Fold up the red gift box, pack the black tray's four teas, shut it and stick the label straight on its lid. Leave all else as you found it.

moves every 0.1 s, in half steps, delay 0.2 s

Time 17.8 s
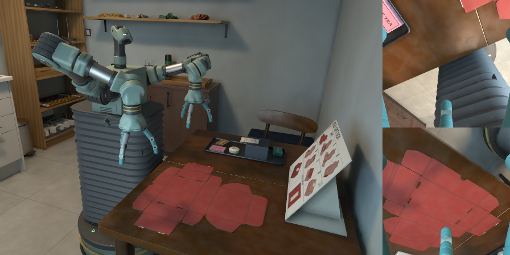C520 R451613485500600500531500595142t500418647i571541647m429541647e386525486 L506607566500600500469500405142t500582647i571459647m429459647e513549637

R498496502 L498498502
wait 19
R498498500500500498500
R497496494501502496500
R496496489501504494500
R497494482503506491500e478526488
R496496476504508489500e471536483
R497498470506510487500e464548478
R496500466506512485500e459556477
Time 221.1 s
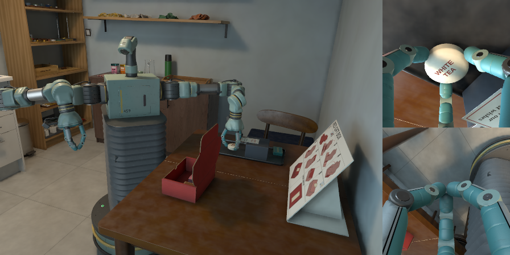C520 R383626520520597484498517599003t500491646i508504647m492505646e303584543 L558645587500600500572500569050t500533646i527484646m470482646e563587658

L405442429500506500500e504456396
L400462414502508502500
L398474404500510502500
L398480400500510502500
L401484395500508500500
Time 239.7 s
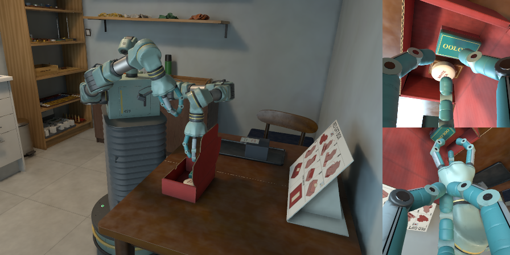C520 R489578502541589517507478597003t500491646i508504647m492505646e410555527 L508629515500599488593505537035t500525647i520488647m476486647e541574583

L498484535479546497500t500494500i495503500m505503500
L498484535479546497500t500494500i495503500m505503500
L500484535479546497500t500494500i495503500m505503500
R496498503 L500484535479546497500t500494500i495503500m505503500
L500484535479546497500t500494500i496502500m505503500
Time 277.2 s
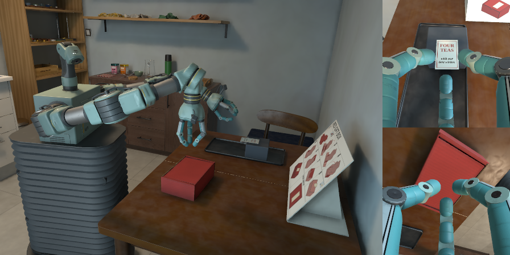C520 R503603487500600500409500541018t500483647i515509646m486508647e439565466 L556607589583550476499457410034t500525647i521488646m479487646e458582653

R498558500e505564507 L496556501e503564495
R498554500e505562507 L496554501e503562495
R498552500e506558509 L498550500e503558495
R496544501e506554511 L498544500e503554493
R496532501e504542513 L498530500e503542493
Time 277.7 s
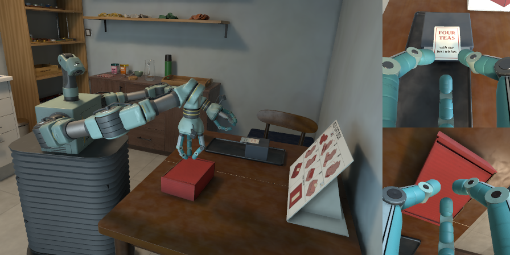C520 R503616487500600500409500541018t500483647i515509646m486508647e439577465 L556620588583550476499457410034t500525647i521488646m479487646e458594654

hold
hold
hold
hold
hold
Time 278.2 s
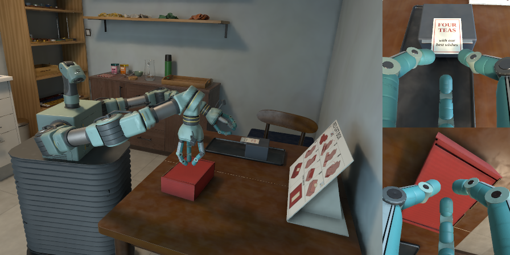C520 R503621487500600500409500541018t500483647i515509646m486508647e439584466 L556625589583550476499457410034t500525647i521488646m479487646e458601653

L510520496
L523538492
L532554488500502500500
R498498498 L538556487
L538544487
L540530485
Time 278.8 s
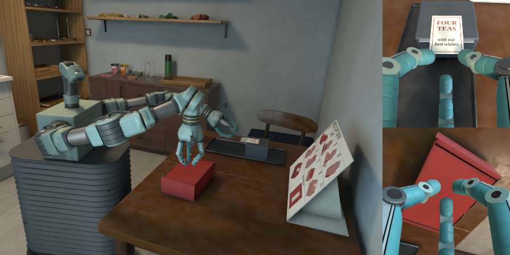C520 R503621487500600500409500541018t500483647i515509646m486508647e439584466 L558628588583550475499457410034t500525647i521488646m479487646e459604651

L540514487
L538504487
L525498492
L513498496
hold
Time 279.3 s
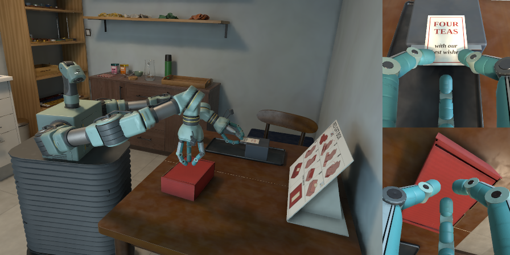C520 R503621487500600500409500541018t500483647i515509646m486508647e439584466 L567636585583550475499457410034t500525647i521488646m479487646e462609643

Lt500496500i497501500m502502500
Lt500495500i497502500m503502500
Lt500495500i496502500
Lt500495500i496502500m503502500
Lt500495500m503502500
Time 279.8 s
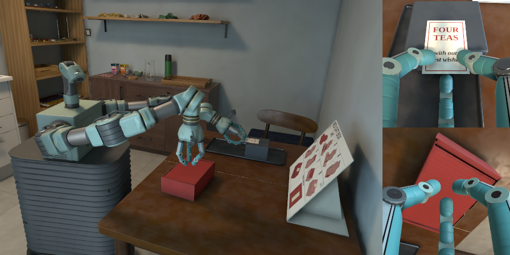C520 R503621487500600500409500541018t500483647i515509646m486508647e439584466 L569636584583550475499457410030t500522647i520489646m480488646e463609641

Lt500495500i496502500m503502500
Lt500495500i496502500m503502500
Lt500495500m504502500
Lt500495500i496502500
Lt500495500i496502500m504502500
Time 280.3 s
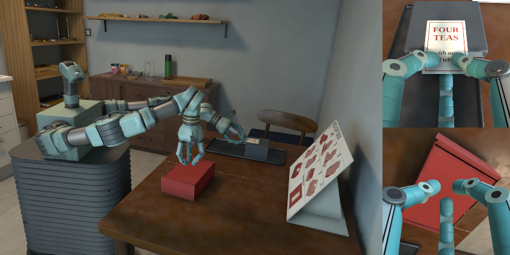C520 R503621487500600500409500541018t500483647i515509646m486508647e439584466 L569636584583550475499457410018t500515647i515491646m484491646e463609641

Lt500495500i496502500m504502500
Lt500494499i496503500m504502500
Lt500494499i496503500m504503500
Li496503500m505503500
L498502500t500496498i497501498m504503498
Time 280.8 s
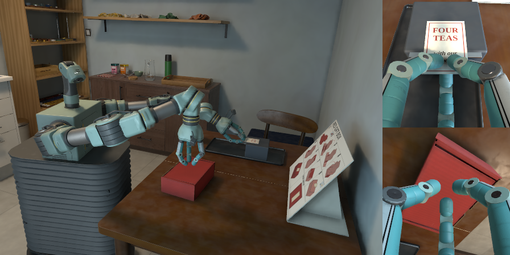C520 R503621487500600500409500541018t500483647i515509646m486508647e439584466 L569636584583550475499457410008t500510648i511494647m488493647e463609641

Lt500493496i494503496m508505495
Lt500490494i490505493m512507492
hold
Lt500490495m511507493
hold
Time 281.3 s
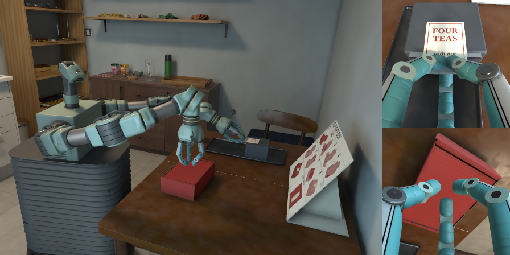C520 R503621487500600500409500541018t500483647i515509646m486508647e439584466 L569635584583550475498457410003t500508647i507497646m489493647e463609641

hold
L498506502
L498508502
hold
hold
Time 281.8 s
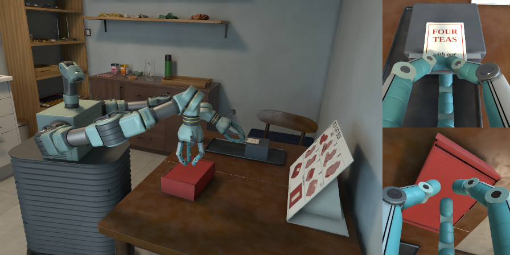C520 R503621487500600500409500541018t500483647i515509646m486508647e439584466 L569635584583549474498456410001t500507647i507497645m491494646e463609641

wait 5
L498506502
L496496503
L496484503
L492466503i491504495
L489448504
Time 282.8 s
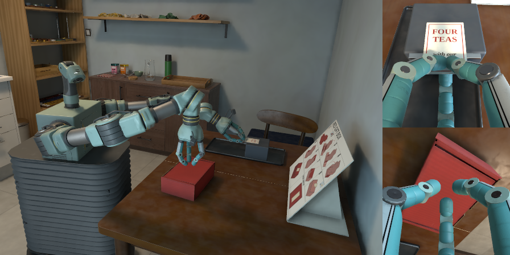C520 R503621487500600500409500541018t500483647i515509646m486508647e439584466 L569635584583549474498456410001t500507647i507497645m491494646e463609641

L483430505
L481426505t500493496i493504496m506505496
L484446503t500494497i495503497m505504497
L490468502
hold
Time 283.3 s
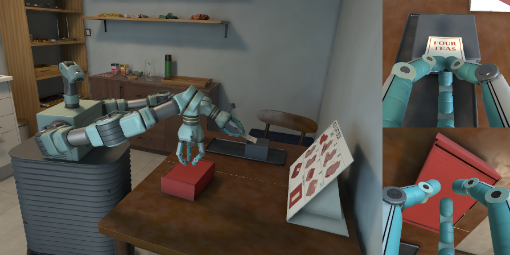C520 R503621487500600500409500541018t500483647i515509646m486508647e439584466 L568628585583550475499457410000t500506646i506496645m493495645e462603642

hold
hold
hold
R498508502 L470498469500502500500
R499518504 L440500437500504500500
R499520504 L416502411
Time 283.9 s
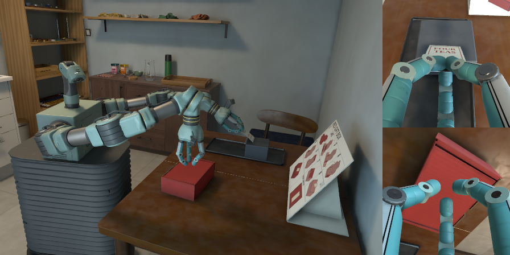C520 R503621487500600500409500541018t500483647i515509646m486508647e439584466 L567622585583550475499457410000t500506646i507496645m492494645e462601643

L406500401500504500500
R498504500 L403500399500504500500
L401500399500506502500
L401502399
L404502401500506502500
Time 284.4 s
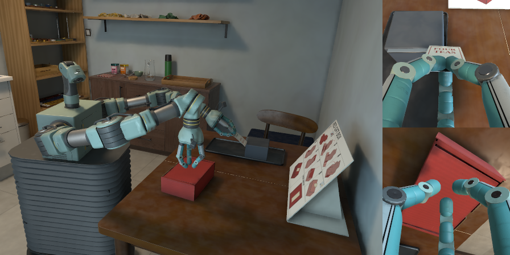C520 R503624487500600500409500541018t500483647i515509646m486508647e439586465 L553623570582550473497457410000t500506646i507496645m492494645e462599642

L403502399
L404502401500504500500
L403502399500504500500e507474434
L403500399500504500500
L403500399500506500500
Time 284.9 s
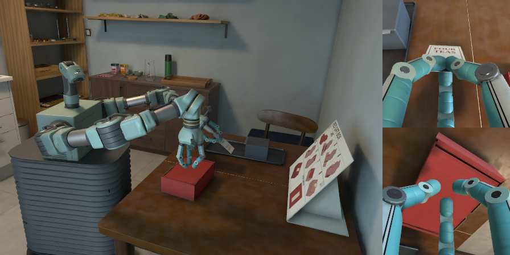C520 R503624487500600500409500541018t500483647i515509646m486508647e439586465 L534624550581551470494457410000t500506646i507496645m492494645e463595634

L404502401
L402502401500506502500e497466411
L404500401e490456404
L401500399500506502500e480446398
L404502401e474448395
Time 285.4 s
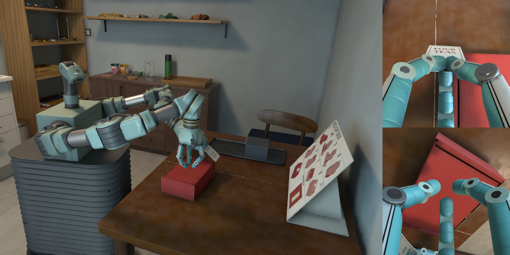C520 R503624487500600500409500541018t500483647i515509646m486508647e439586465 L516625530580551468491457410000t500506646i507496645m492494645e463589619

L404502401500504500500e465444390
L409502406500504500500e462452395
L432500433
hold
hold
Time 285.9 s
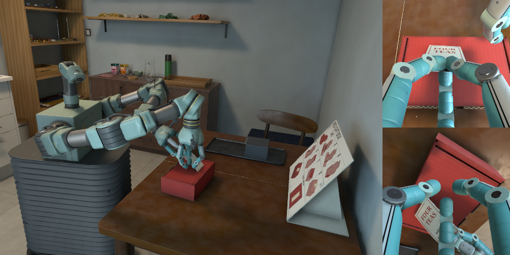C520 R503624487500600500409500541018t500483647i515509646m486508647e439586465 L497625511579551466489457410000t500506646i507496645m492494645e458578599

hold
hold
hold
L508494490
L519494482500498500500
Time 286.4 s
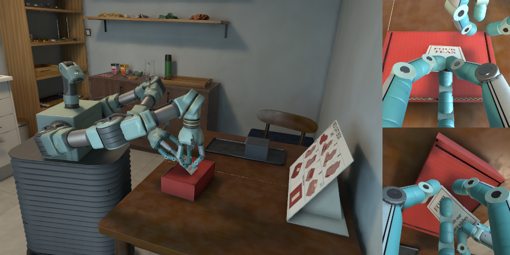C520 R503624487500600500409500541018t500483647i515509646m486508647e439586465 L492626506578551465488457410000t500506646i507496645m492494645e455575593

L517504483
R499498504 L507516491
R501506518 L496526501500498500500
R504516536 L489530506
R508524549498498500500 L487530506e505512493
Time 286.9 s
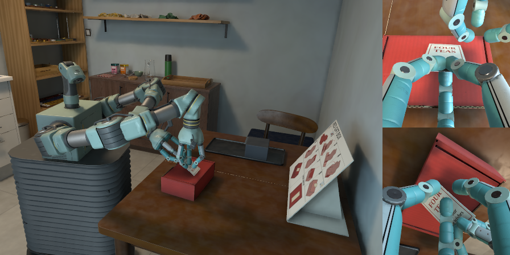C520 R503624487500600500409500541018t500483647i515509646m486508647e439586465 L494626503578552466489457410000t500506646i507496645m492494645e455577591

R509528553 L489528506e501506494
R508532547 L491522506e497498492
R505536540 L493514505e495494493
R503536528 L494508503
R501536520
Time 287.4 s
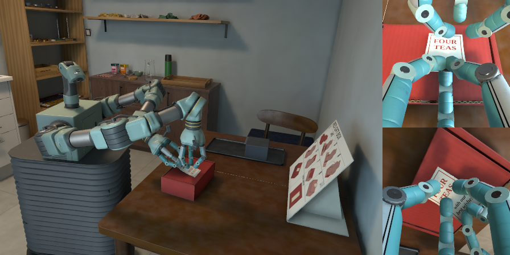C520 R505628494500600500409500541018t500483647i515509646m486508647e442589469 L493632504579552466489457410000t500506646i507496645m492494645e456578589

R500534510
R499530506
R498526502
R498524502
R498524502
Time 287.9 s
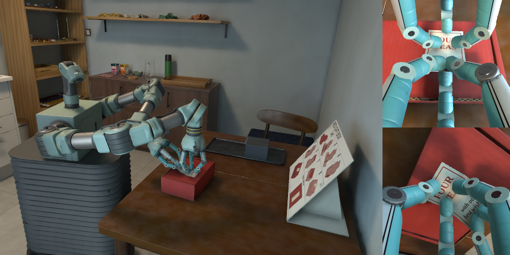C520 R506636498500600500409500541017t500483647i515509646m486508646e443593469 L492634504579552466489457410000t500506646i507496645m492494645e455577589

Rm498501501 Li493504496m506505496
Rt500499501i501501501 Lt500492496i492505496m508505496
Li491505495m509506495
Rt500498502i501501502m497502502 Lt500493496i493504496m507505496
R496522503t500497502 Lt500494497i495503497m505504497
